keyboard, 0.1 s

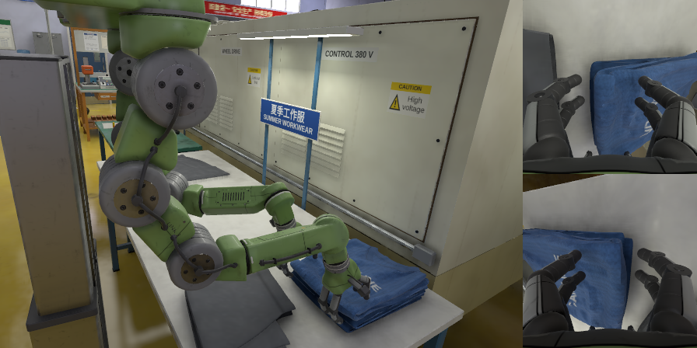R 255 591 706, 34 92 21, -78 40 -48, 80, tips 18 -48 147, 18 48 147, -18 48 146, -18 -48 146. L 147 590 883, 34 92 21, 78 -40 48, 81, tips 18 48 146, 18 -48 146, -18 -48 146, -18 49 146. Base. Camera 667, 2 33 94, 100 -5 0

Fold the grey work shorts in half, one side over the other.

R> a2 r2 s1 j1 L> a2 r2 s1
